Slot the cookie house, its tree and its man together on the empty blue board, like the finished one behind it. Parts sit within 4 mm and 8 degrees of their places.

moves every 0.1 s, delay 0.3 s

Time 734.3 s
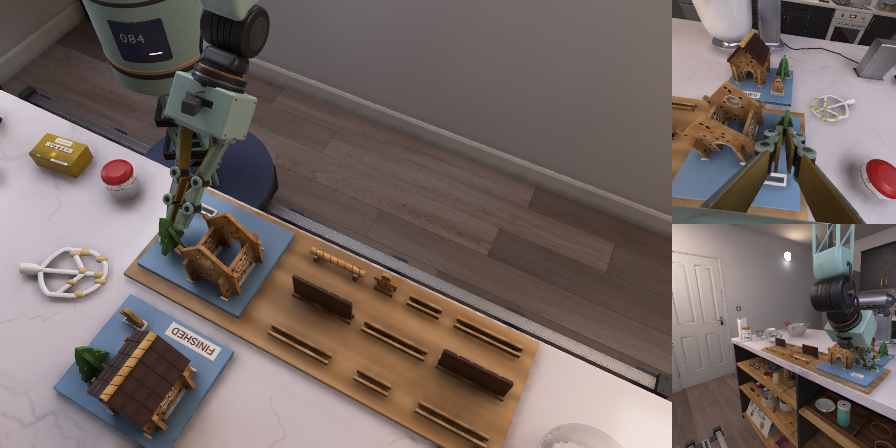C557 R428702387466571438413500548007e452525446

hold
hold
hold
R500500500500500500519
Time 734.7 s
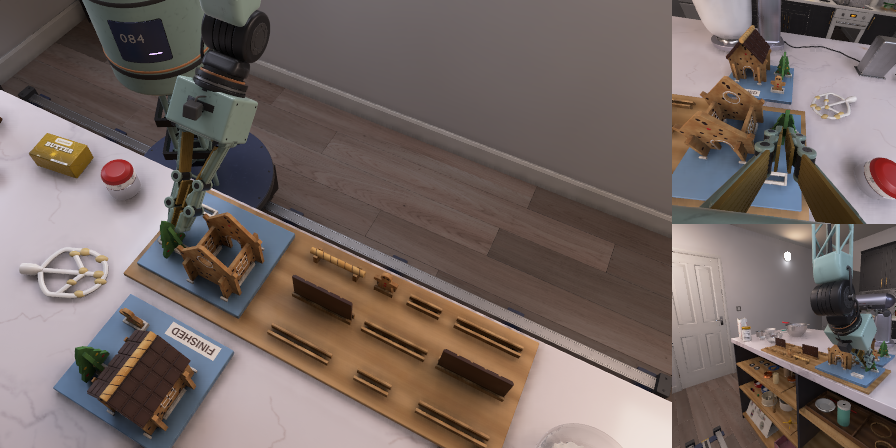C557 R428705387466571438413500548007e453527444

hold
hold
hold
R500497500
R500489500
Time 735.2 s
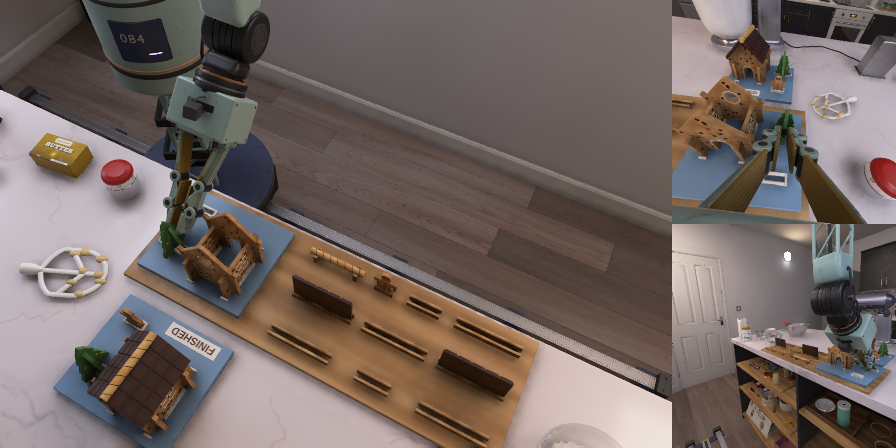C557 R428705387466571438413500548018e453527444

R500481500
R500475500
R500473500
R501471500
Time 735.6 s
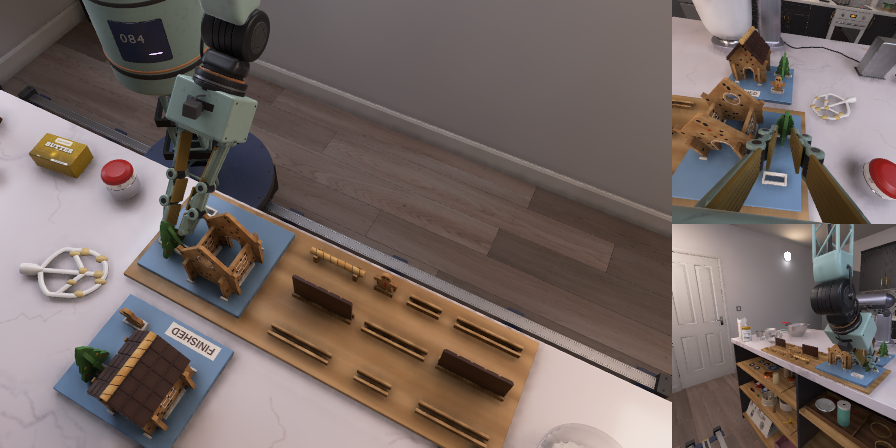C557 R428703387466571438412500548026e453525445

R504468499500498500500
R513463496500494500500
R522461493500489500500
R531468490500484501500
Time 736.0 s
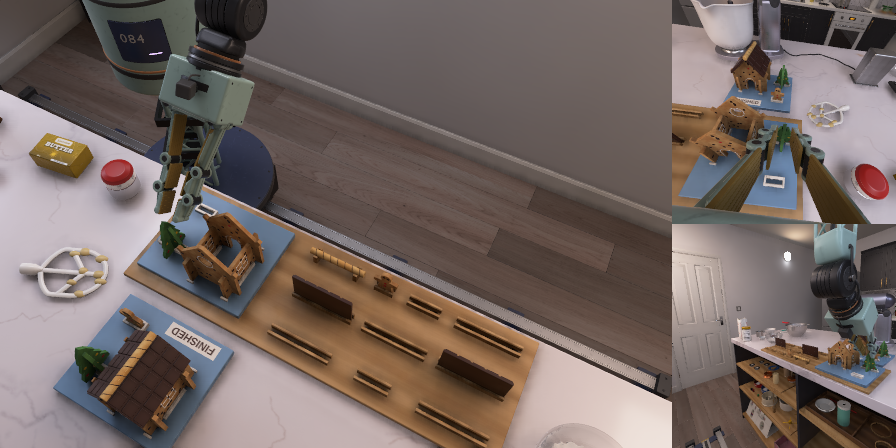C557 R428692387466571438412500548026e447515453

R536480488501482501500
R538490487500481500500
R539496488500480499500
R539500488500479499500
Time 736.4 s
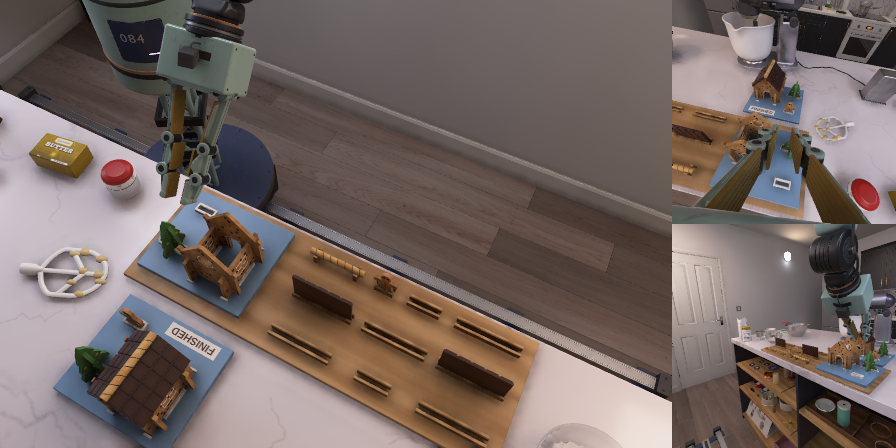C557 R436677385475571434406499535026e440503464

R539502488500479499500
R539504488500479499500
R539507488501479498500
R539509488501479498500
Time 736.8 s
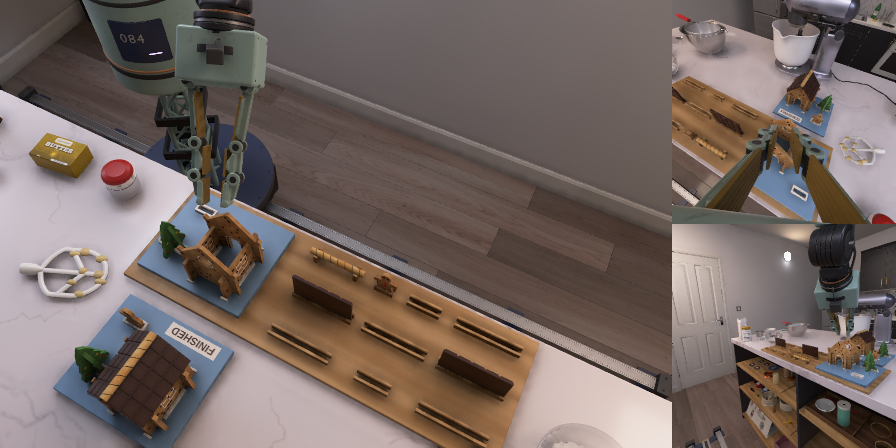C557 R452674380492571430400498509026e439501466

R538509488501479498500
R539509489501479498500
R538510489501479498500
R539512488501479498500
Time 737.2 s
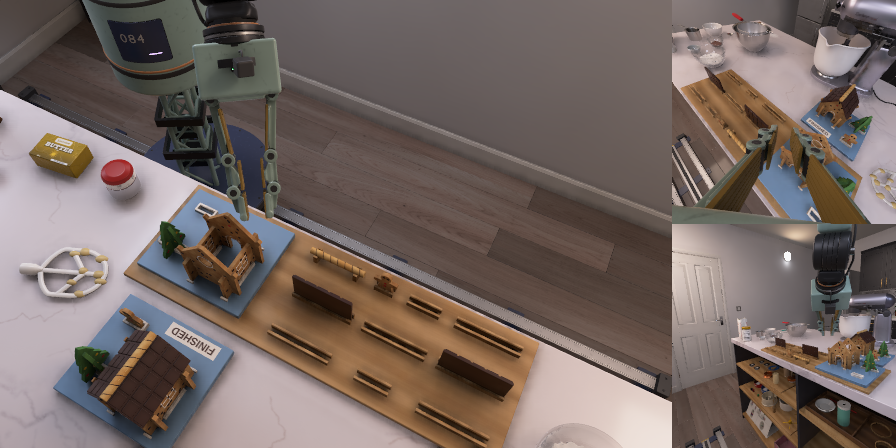C557 R468677375511572432402498481026e438503462

R539512488500479498500
R539512489501479498500
R538512489501479498500
R538512489501479498500
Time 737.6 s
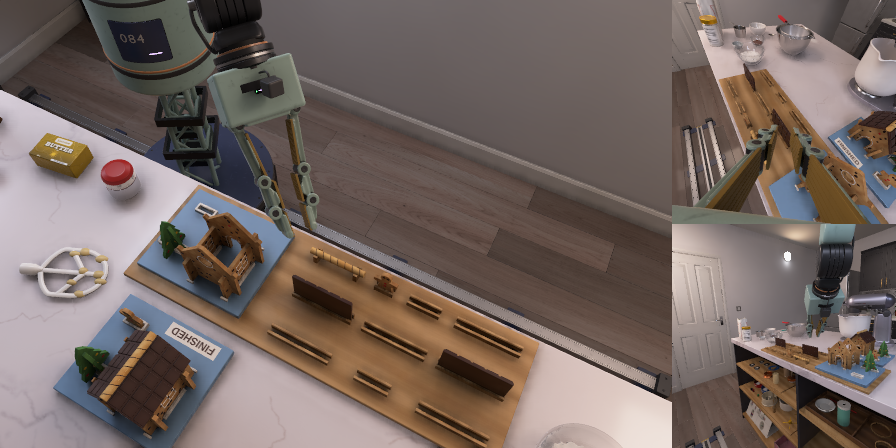C557 R484680370530573438411498455026e438507456

R538514490501479499500
R536515490501480499500
R532516490501482498500
R528517492501485498500
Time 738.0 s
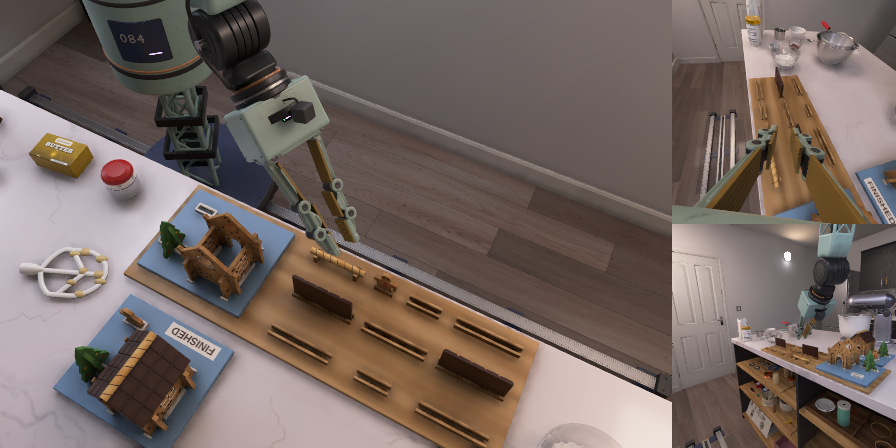C557 R500685365546573450427498432026e438514448

R522518494500488498500
R514517497500492498500
R505514499
R501508501
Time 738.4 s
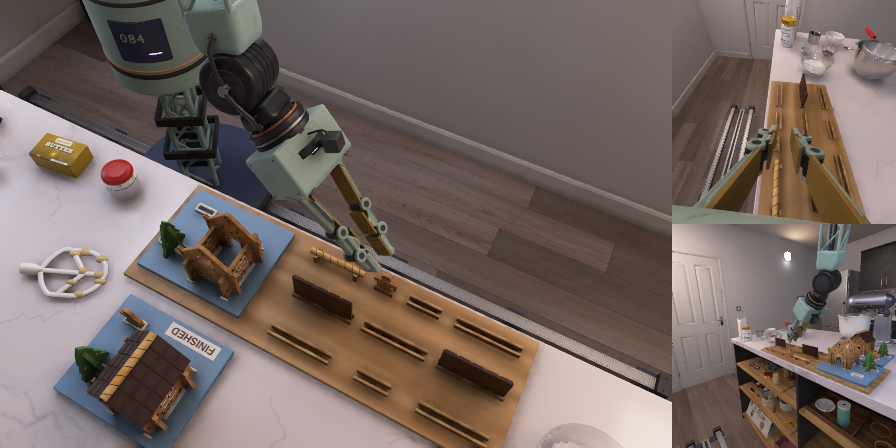C557 R513691361556574463446499416026e440523439

hold
R500501500500500500500
hold
hold
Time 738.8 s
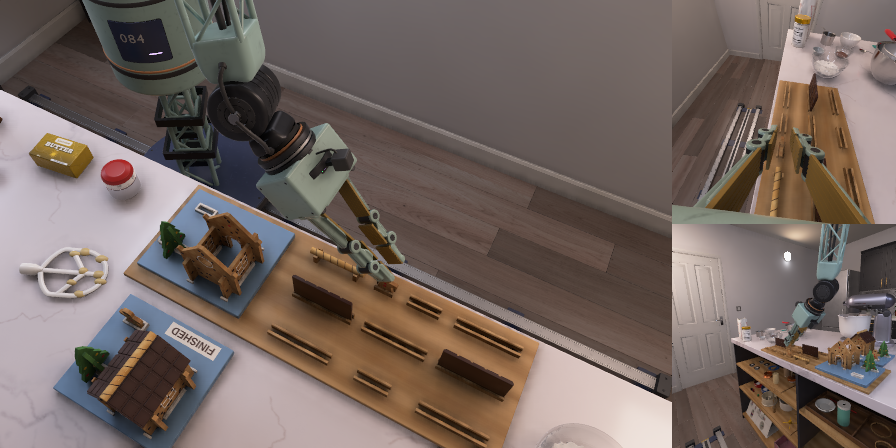C557 R517696360560573467452500412026e441529435

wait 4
R500507500
R500515500
R500522500
R499523500
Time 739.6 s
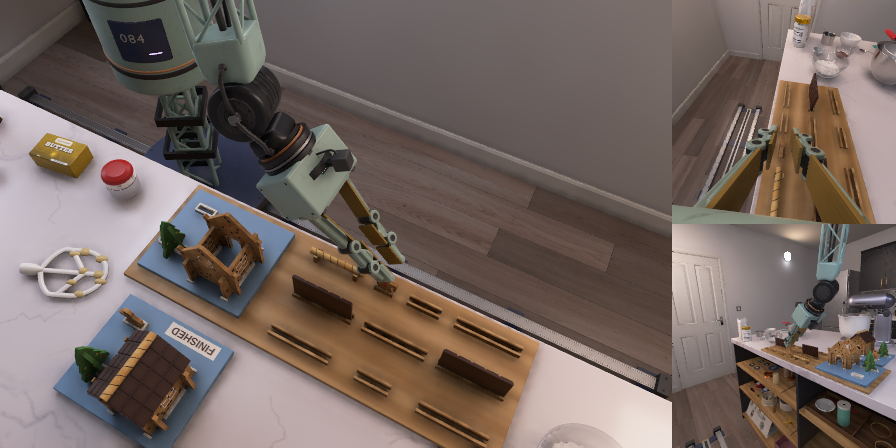C557 R517696360560573467452500412026e441529435

R499518500
R500513500
R500507500
hold
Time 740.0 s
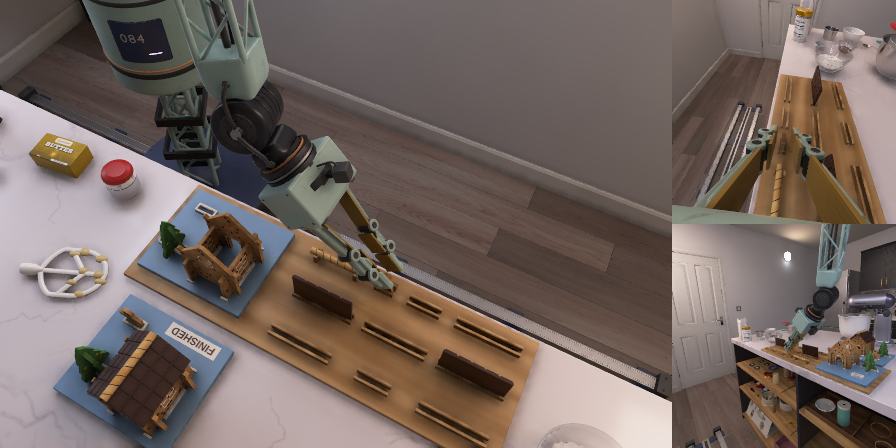C557 R517704360560573467452500412026e443535431

hold
R500499500500500500482
hold
hold
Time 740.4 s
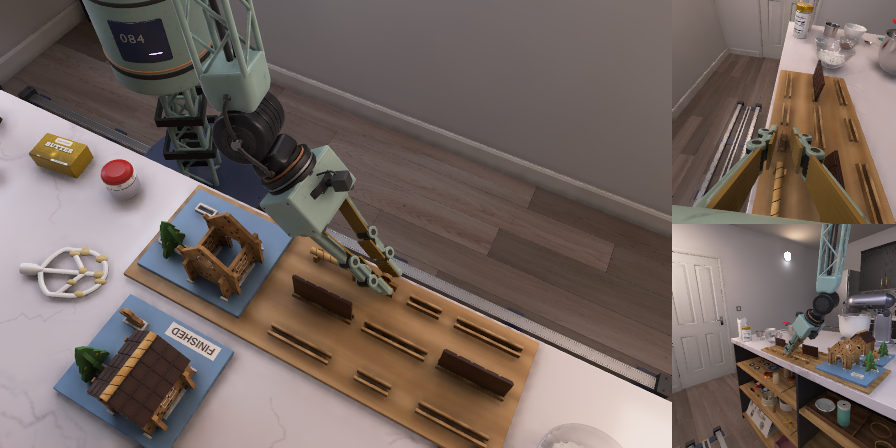C557 R517708360560573467452500412026e444537429

hold
hold
hold
hold
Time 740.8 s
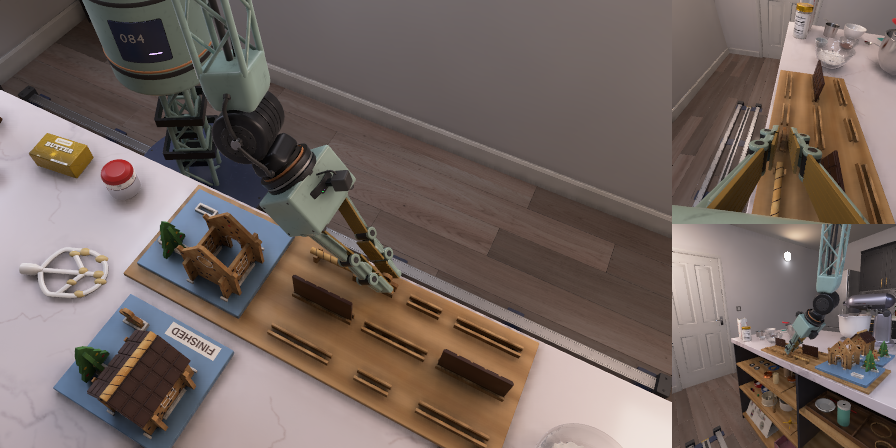C557 R517707360560573467452500412013e444537429

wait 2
R500493500
R500486500
R500480501
R500481500
R500484500
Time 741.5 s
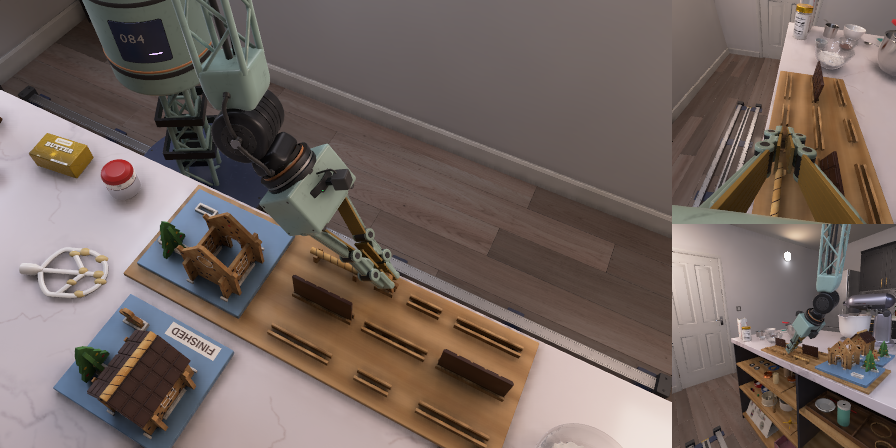C557 R517706360560573467452500412007e444537430

R500488500
R500494500
hold
hold
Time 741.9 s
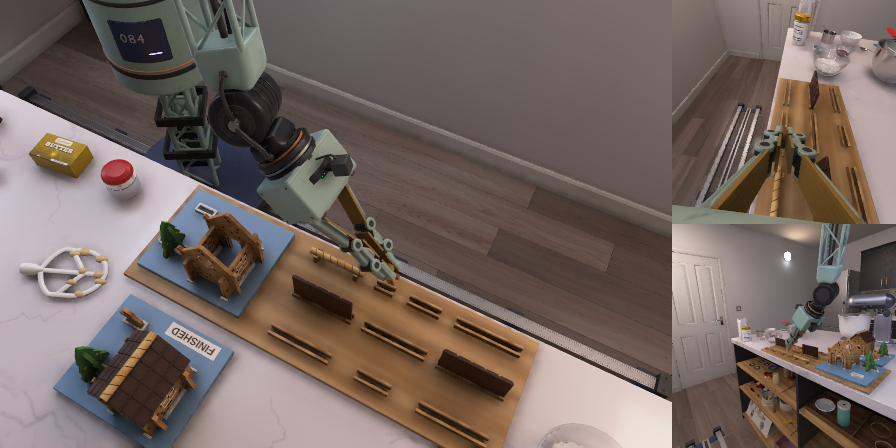C557 R517698360560573467452500412007e442531433

hold
R491497504
R480494510501500501500
R466490516501500502500
R458488520502499503500
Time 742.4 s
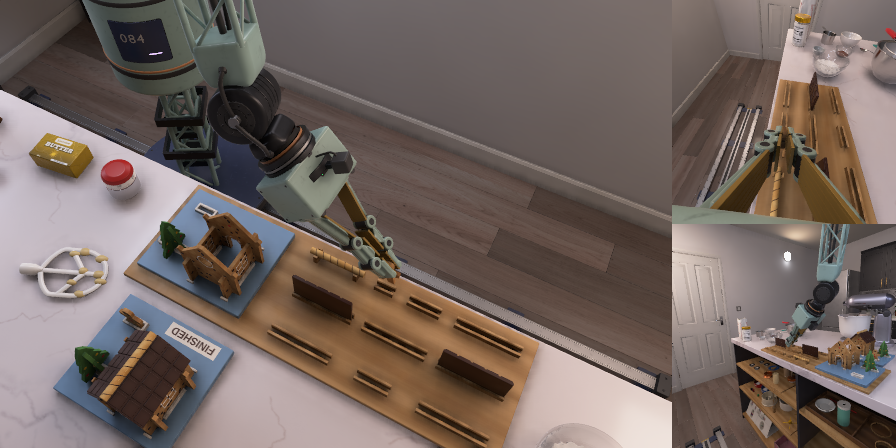C557 R517697360560573467452500412007e441530434

R453487522502499503500
R450486523503500503500
R451487524503500504500
R450487524503499504500
